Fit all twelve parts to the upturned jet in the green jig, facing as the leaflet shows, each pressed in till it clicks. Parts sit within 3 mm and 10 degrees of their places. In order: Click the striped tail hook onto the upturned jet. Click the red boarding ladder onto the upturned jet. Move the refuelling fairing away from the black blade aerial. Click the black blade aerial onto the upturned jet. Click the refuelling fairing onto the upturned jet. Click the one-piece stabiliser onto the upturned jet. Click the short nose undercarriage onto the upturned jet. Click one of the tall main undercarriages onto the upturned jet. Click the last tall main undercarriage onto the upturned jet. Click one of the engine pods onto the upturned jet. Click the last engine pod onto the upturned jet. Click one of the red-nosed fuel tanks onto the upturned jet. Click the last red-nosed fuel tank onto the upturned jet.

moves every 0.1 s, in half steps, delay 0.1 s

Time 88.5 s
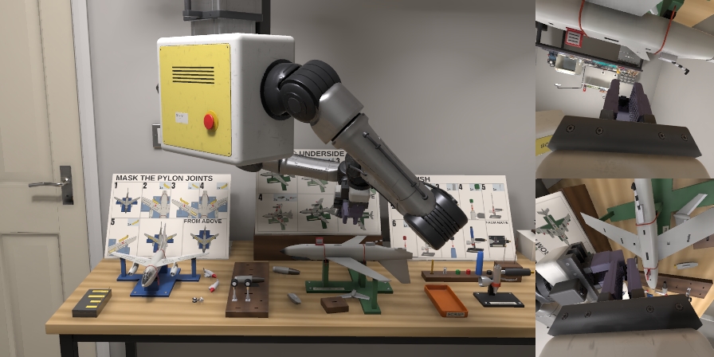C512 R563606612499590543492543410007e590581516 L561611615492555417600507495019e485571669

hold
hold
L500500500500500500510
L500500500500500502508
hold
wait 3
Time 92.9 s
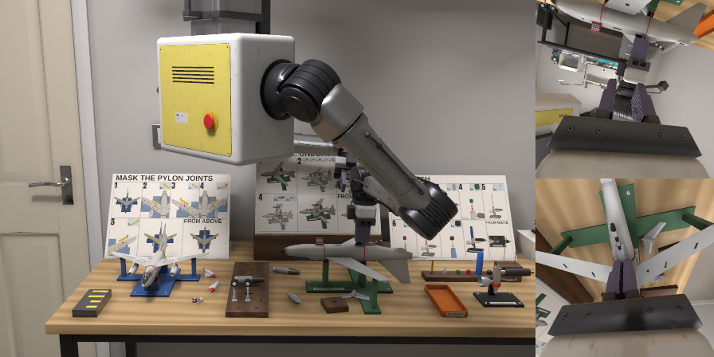C512 R569626611498600500501500400002e590581532 L563594641491555417600508495027e486559679

hold
R502518498
hold
L500498500
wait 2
R502508500
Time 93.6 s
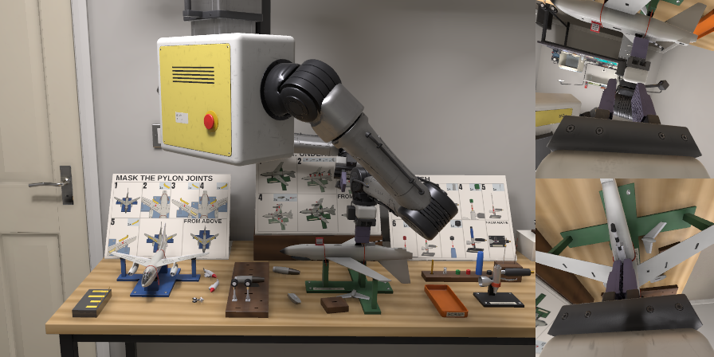C512 R569626611497600500501500400002e590581532 L563594641491555417600508495027e486559679

R502498500
R502496500
hold
hold
hold
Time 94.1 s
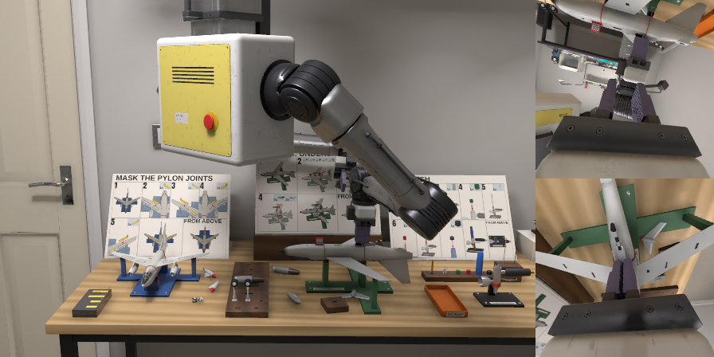C512 R569626611498600500501500400002e590581532 L563594641491555417600508495027e486559679

R502496500500500498510
hold
hold
hold
hold
hold
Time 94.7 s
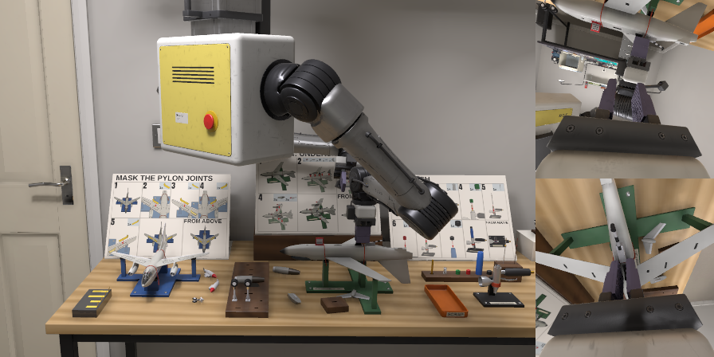C512 R569626611499600500501500400012e591581532 L563594641491555417600508495027e486559679

R496488499
R493464497498500502500
R471462487499494504500e500500498
R433484467499488506500e486516488
R404514452497484509500e476526480
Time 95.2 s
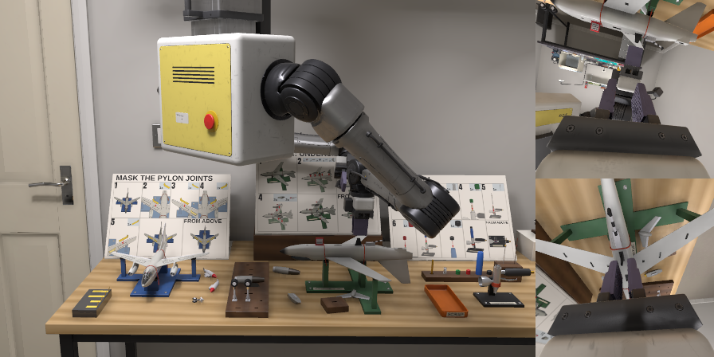C512 R562620608496600499505499400012e590581531 L563594641491555417600508495027e486559679

R397534449498482511500e469530477
R402546455498480513500e466532478
R404556454498480513500e461534477
R409564456498482511500
R413570459500482510500
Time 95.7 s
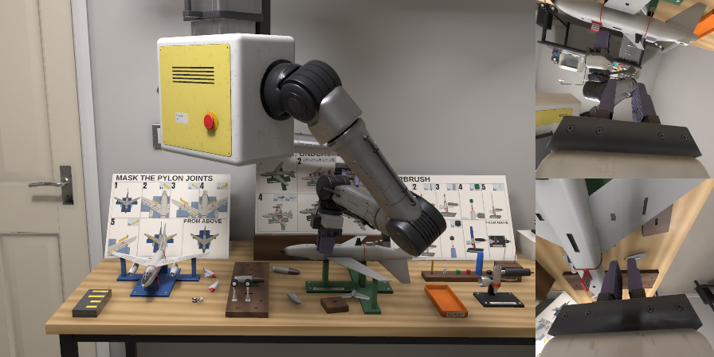C512 R538631596488599496521499402012e583588526 L563594641491555417600508495027e486559679

R422570463500482510500
R435570469500484510500
R456552480501490508500
R480524491501496504500
hold
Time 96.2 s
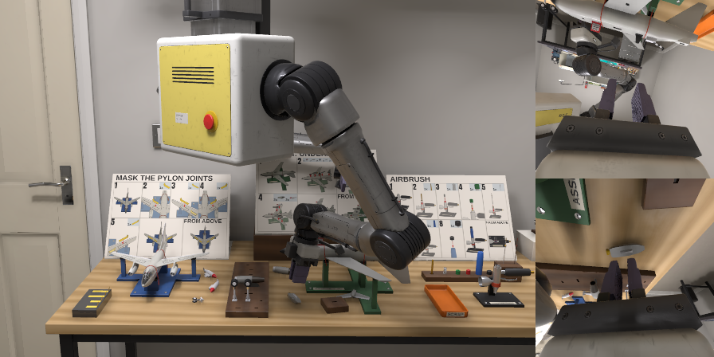C512 R521648588480598494534501406012e573595522 L563594641491555417600508495027e486559679

hold
hold
R502500500500500500540
R500500500500500500540
R500500500500500500540
R500500500500500500540
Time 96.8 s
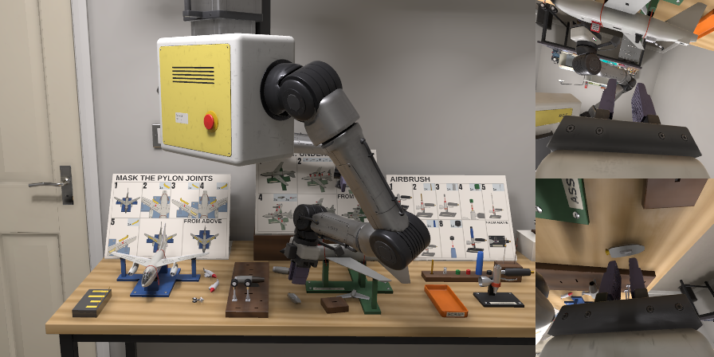C512 R521648588480598494534501406025e573595522 L563594641491555417600508495027e486559679

R500500500500500500540
R500500500500500500540
R500500500500500500539
hold
hold
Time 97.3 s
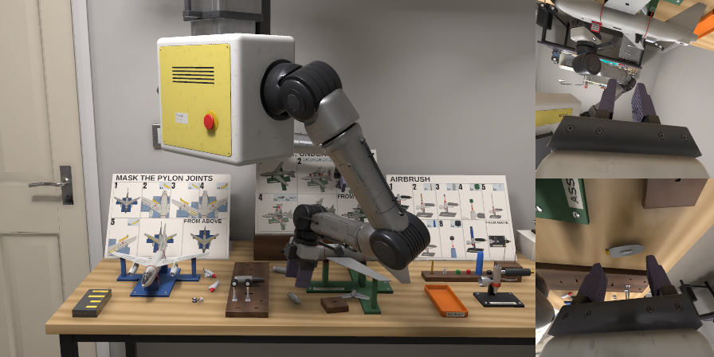C512 R521648588480598494534501406070e574595522 L563594641491555417600508495027e486559679

hold
hold
hold
R500510498500500502500
R498528498499498504500
R493542497499498504500
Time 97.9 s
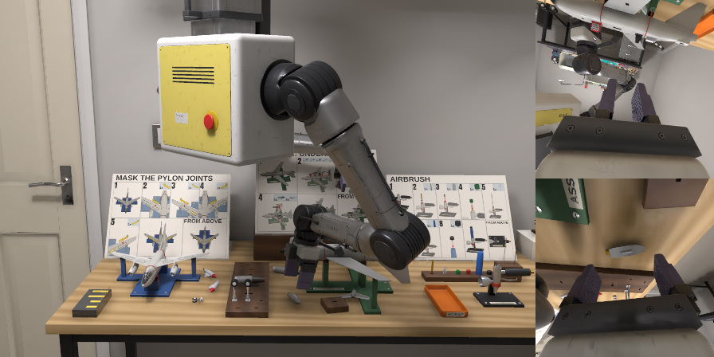C512 R521649588479598494534501406082e573595522 L563594641491555417600508495027e486559679

R489544498
R491538497500500502500e483510495
R493528497
R496520499
R496514501
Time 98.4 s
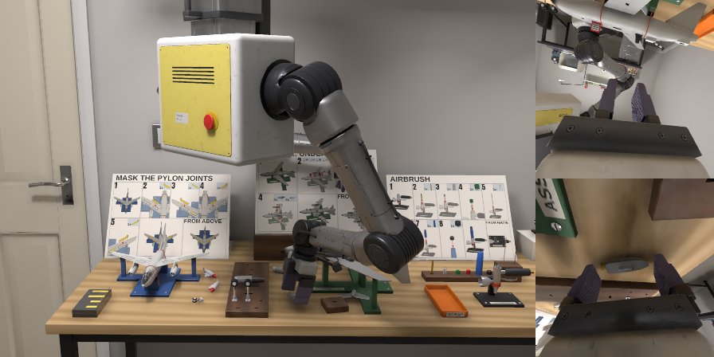C512 R519659587477597493535501406082e570597521 L563594641491555417600508495027e486559679

R498510500
hold
hold
hold
R500500500500500500494 L500500500500500498504
hold
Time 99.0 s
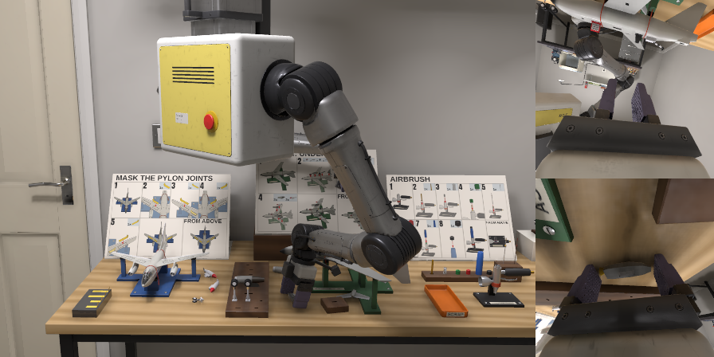C512 R518661587477597493535502406082e569597522 L563594641491555417600508495027e486559679

hold
hold
R500500500500500500494
hold
R500500500500500500494
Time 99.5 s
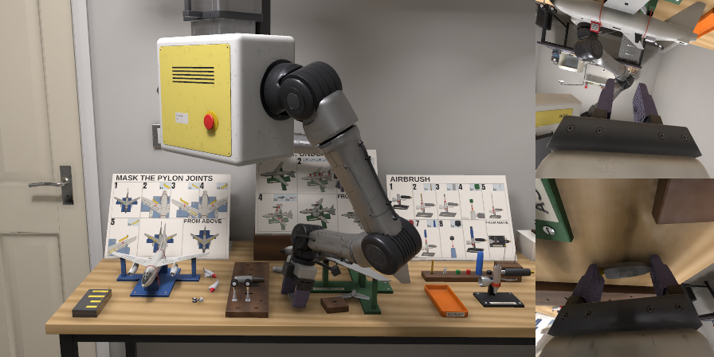C512 R518661587477597493535502406071e569597522 L563594641492555417600507495031e486559679

hold
R500500500500500500494
hold
R502486500 L498504488501496492500
R504464501 L494508467502490475500
R515450491500502510500 L488514445505482459500
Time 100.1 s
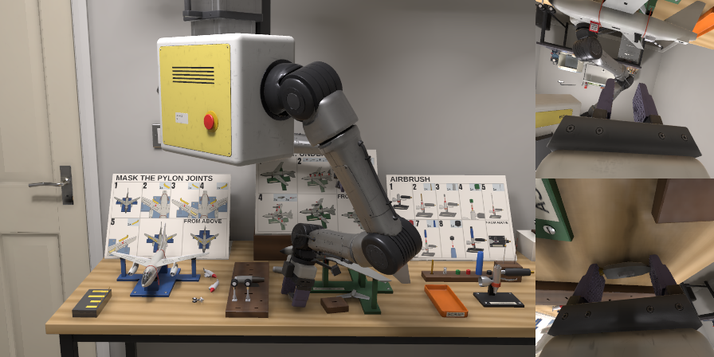C512 R519659587477597493535502406070e570596521 L563594639496556417600502497031e481562679

R528448475499506531500 L484516434508478446500
R545444459496508547500 L481516426513476439500
R557436453496508558500 L480514424517476438500
R559430455497508562500 L477512429520476442500
R560432459497510560500e535450435 L478510433521476447500
